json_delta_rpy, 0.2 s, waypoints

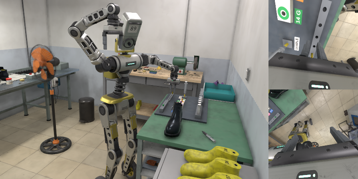R 251 -316 516, 0 0 -100, 0 -100 0, 110. L 224 462 80, 0 0 -100, -93 -36 0, 24. Base. Camera 1168 -1155 624, -63 72 -28, 74 67 4

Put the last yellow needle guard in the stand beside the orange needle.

{"right": {"position": {"x": -0.1, "y": 0.0, "z": 0.1}}, "left": {"position": {"x": -24.7, "y": 43.0, "z": -3.0}, "rotation": {"roll": 0.1, "pitch": 0.2, "yaw": 0.0}}}
